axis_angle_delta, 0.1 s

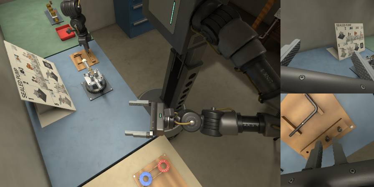R 446 -360 58, 0 0 -100, -39 -92 0, 22. L 457 332 304, 84 -54 -7, -55 -84 -5, 110. Base. Camera 553 571 868, -26 -47 -84, -88 48 1

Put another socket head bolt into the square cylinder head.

right position: 0.2 0.0 -0.4
left position: 0.0 0.0 0.0
base: 0.0 0.0 0.0
